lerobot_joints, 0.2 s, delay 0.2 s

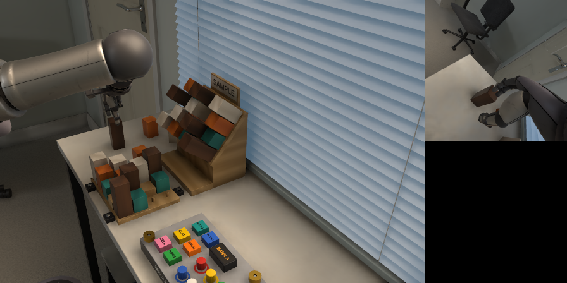R joints 109 31 60 115 -77 -29 -10, 395 67 850, 0 -1 -100, 12 99 -1, 49, tips 13 8 104, 20 70 105, 5 70 106, -8 34 55. Torso joints 707. Base. Camera 49 -951 1390, 48 71 -51, 83 -56 0
{"j1.pos": 108.8, "j2.pos": 31.4, "j3.pos": 59.6, "j4.pos": 115.3, "j5.pos": -76.8, "j6.pos": -28.8, "j7.pos": -9.6, "grip.pos": 61, "thumb_x.pos": 12.7, "thumb_y.pos": 8.4, "thumb_z.pos": 104.5, "index_x.pos": 20.2, "index_y.pos": 70.2, "index_z.pos": 105.4, "middle_x.pos": 5.1, "middle_y.pos": 69.7, "middle_z.pos": 105.6, "ring_x.pos": -8.2, "ring_y.pos": 33.8, "ring_z.pos": 55.0, "t1.pos": 706.5, "forward.pos": 0.0, "left.pos": 0.0, "turn_left.pos": 0.0}

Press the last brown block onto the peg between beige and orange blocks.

{"j1.pos": 106.8, "j2.pos": 21.2, "j3.pos": 60.2, "j4.pos": 107.0, "j5.pos": -78.4, "j6.pos": -26.7, "j7.pos": -3.2, "grip.pos": 61, "thumb_x.pos": 12.7, "thumb_y.pos": 7.8, "thumb_z.pos": 104.5, "index_x.pos": 20.2, "index_y.pos": 70.4, "index_z.pos": 105.4, "middle_x.pos": 5.1, "middle_y.pos": 69.8, "middle_z.pos": 105.5, "ring_x.pos": -8.2, "ring_y.pos": 33.8, "ring_z.pos": 55.2, "t1.pos": 706.4, "forward.pos": 0.0, "left.pos": 0.1, "turn_left.pos": 0.0}
